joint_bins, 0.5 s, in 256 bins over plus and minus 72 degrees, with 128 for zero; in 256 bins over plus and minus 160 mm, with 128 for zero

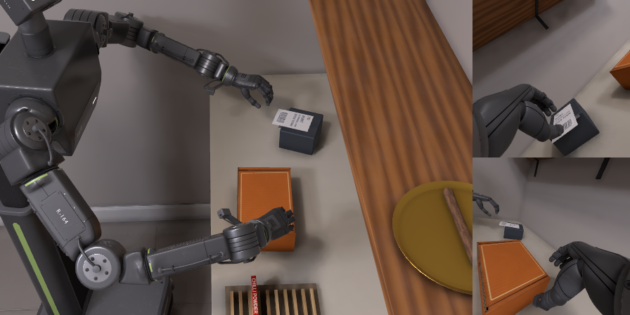R joints 40 34 -31 77 88 -61 -23, 594 -151 161, -8 48 -88, 76 60 26, 62, tips 12 2 104, 18 77 106, 3 76 105, -10 77 102, -23 78 91. L joints -4 60 -14 107 14 -15 45, 535 333 135, 55 -14 -82, -81 15 -57, 24, tips 13 -21 105, 18 -57 106, 3 -58 105, -11 -58 102, -23 -60 92. Torso joints 801. Base. Camera 622 -990 1230, -9 70 -71, 99 12 -1

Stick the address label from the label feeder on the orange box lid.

128 128 128 128 128 128 128 198 128 128 128 128 128 128 128 128 128 128 128 128 128 128 128 137 126 120 118 129 134 125 73 128 128 128 128 128 128 128 128 128 128 128 128 128 128 128 128 128 128 128
